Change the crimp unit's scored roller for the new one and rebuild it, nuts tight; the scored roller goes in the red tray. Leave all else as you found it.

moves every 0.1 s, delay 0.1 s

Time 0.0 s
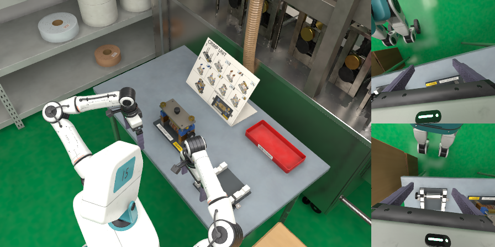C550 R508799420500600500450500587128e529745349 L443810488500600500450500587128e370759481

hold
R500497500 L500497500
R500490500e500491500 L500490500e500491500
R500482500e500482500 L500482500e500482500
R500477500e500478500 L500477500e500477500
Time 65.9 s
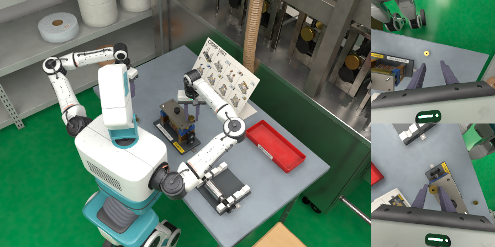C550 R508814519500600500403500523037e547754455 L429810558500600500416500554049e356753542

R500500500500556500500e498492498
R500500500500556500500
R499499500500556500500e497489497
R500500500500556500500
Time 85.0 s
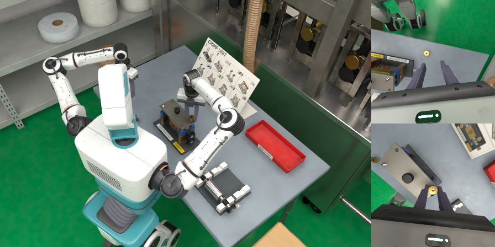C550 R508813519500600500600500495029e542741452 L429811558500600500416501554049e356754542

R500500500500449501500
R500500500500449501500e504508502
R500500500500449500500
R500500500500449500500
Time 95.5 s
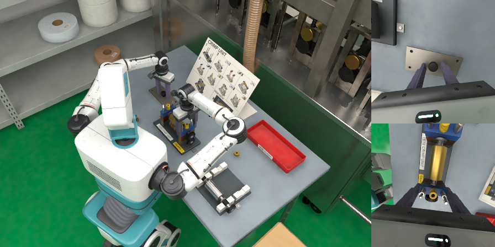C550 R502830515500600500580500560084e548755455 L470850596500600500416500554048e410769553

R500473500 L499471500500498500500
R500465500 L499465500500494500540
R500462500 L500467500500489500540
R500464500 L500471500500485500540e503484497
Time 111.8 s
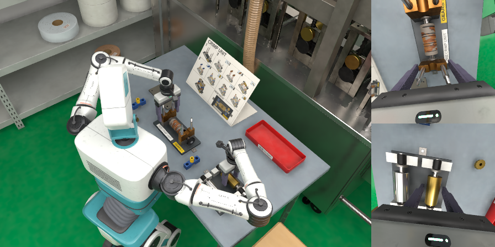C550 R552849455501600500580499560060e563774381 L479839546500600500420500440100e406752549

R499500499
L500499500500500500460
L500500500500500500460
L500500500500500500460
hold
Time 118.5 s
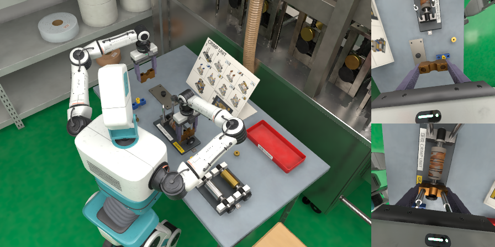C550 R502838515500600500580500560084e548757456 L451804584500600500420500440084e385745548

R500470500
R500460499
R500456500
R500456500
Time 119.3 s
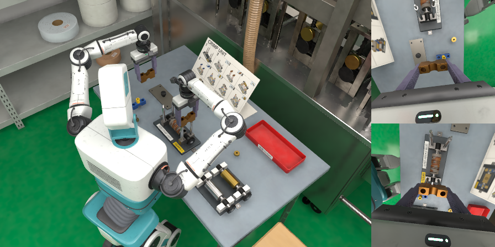C550 R503808515500600500580500560084e544744452 L451804584500600500420500440084e385745548

R499489499
hold
hold
R500498500
R501498500
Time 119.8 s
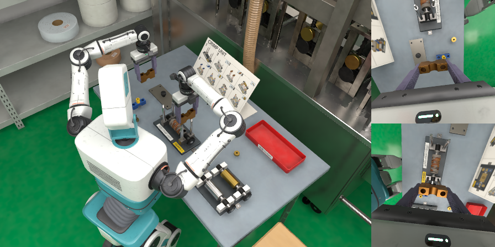C550 R502805515500600500580500560084e544743452 L451804584500600500420500440084e385745548

R508498497
R515499495
R518501494
R518503494
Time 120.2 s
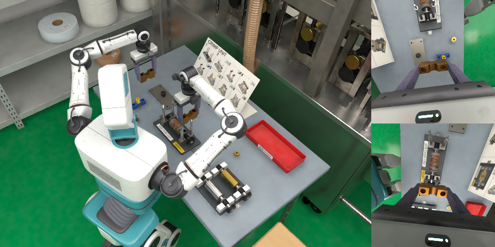C550 R507805514500600500580500560084e547744449 L451804584500600500420500440084e385745548

R515508495
R514514495
R519524493
R525531492
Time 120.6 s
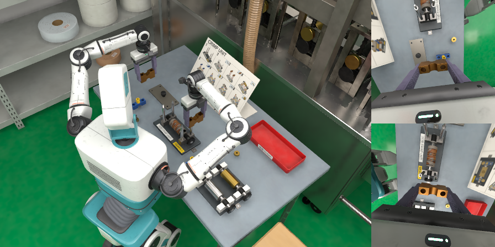C550 R514811512500600500580500560084e551748445 L451804584500600500420500440084e385745548

R528536491
R529538490
R529539490e513518486
R529538491e512517485
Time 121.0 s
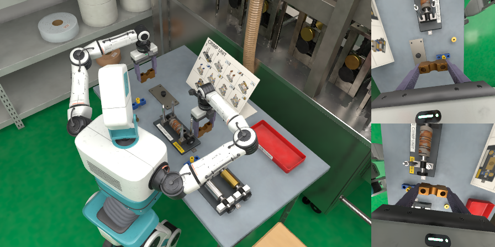C550 R526828508500600500580500560084e558757439 L451804584500600500420500440084e385745548

R528536491e510517487
R525535492e508517490
R517530494e505515495
R508524497e502511500
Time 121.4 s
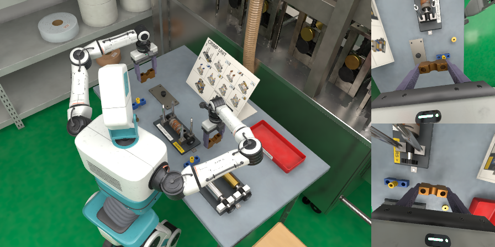C550 R538845504500600500580500560084e562764434 L451804584500600500420500440084e385745548

R502517499
R500511500500500499516
R500505500
R499501500500500500500
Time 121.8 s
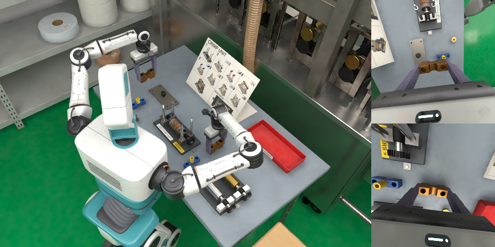C550 R539852504501600500580500560084e562767435 L451804584500600500420500440084e385745548

hold
hold
hold
R500498499
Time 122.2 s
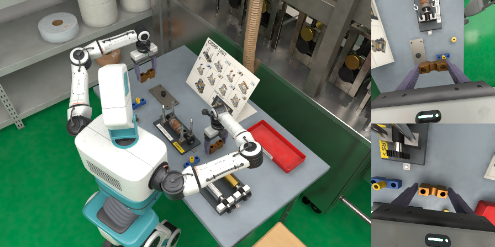C550 R539852504500600500580500560100e562767435 L451804584500600500420500440084e385745548

R500491499
R500482499
R499472500
R497465502500500500460
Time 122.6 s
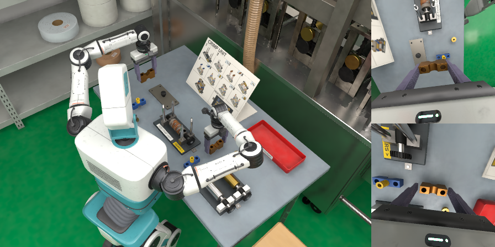C550 R539847504500600500580500560100e562764434 L451804584500600500420500440084e385745548

R489462506
R480461511
R474461514
R471461515e484478520
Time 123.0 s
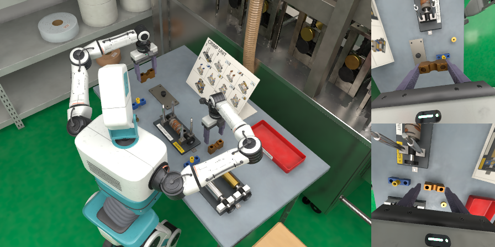C550 R533830507500600500580500560060e558757438 L451804584500600500420500440084e385745548

R470461516e482477520
R470462516
R469467517
R469474517
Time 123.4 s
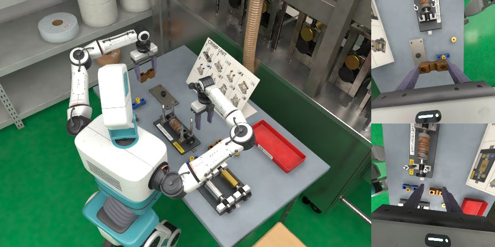C550 R520813514501600500580500560060e550748448 L451804584500600500420500440084e385745548

R474484514
R480494511
R483500510
R482505510
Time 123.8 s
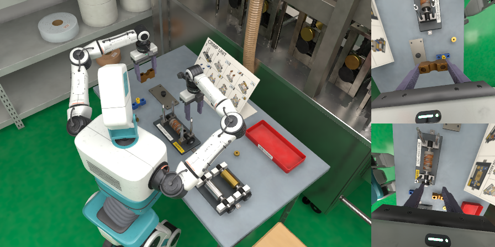C550 R509808520501600499580500560060e543745455 L451804584500600500420500440084e385745548

R477516512
R474527514
R474537514
R477542513
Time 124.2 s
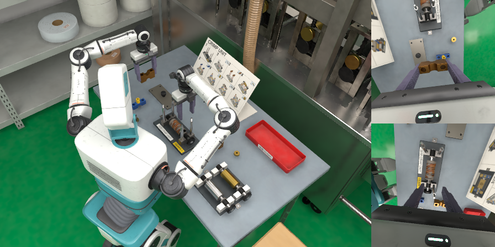C550 R499816526501600499580500560060e537750464 L451804584500600500420500440084e385745548

R481542511e489517516
R485541509e491517513
R491539505e496516508
R497536501e500516505
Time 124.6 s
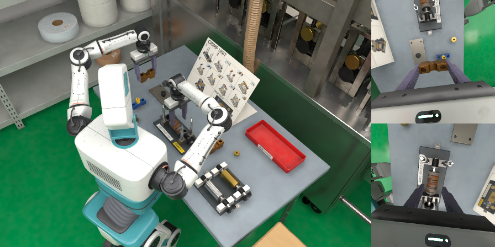C550 R491835530501600499580500560060e533758470 L451804584500600500420500440084e385745548

R499527499
R500519500
R500509500
hold
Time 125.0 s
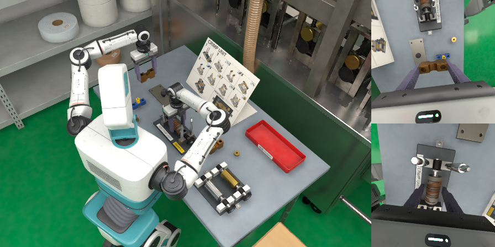C550 R491846531500600499580500560060e533762471 L451804584500600500420500440084e385745548

hold
R500499500501500500460
R500500500501500500460
R500500500500500500460
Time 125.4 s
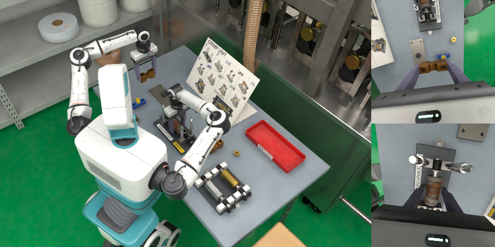C550 R491846531500600500580499560060e534762471 L451804584500600500420500440084e385745548

hold
R500499499500500500460
R500499500500500500490
R500498500500500500490
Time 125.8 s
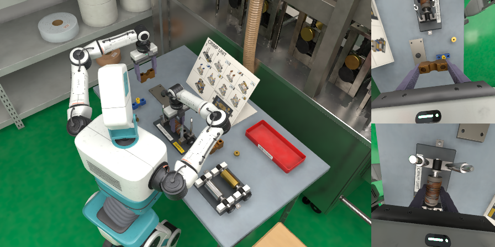C550 R491846530500600500580500560043e533762471 L451804584500600500420500440084e385745548

R500492500500500500490
R500484500
R500470500
R499459500
R499451500
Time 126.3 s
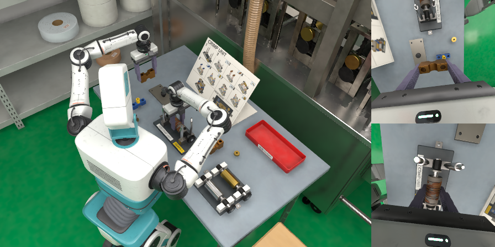C550 R491837531500600500580500560043e534758469 L451804584500600500420500440084e385745548

R500452499
R500455499
R500458499
R499458500
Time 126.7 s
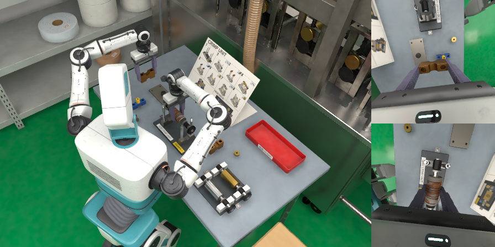C550 R491819531500600500580500560043e532750467 L451804584500600500420500440084e385745548

R499461499
R499469499
R500478499
R500487499
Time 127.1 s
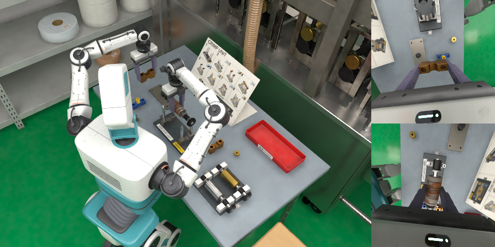C550 R491807531500600500580500560043e530745466 L451804584500600500420500440084e385745548

hold
R500495499
R500495499
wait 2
R499495498
R499495497
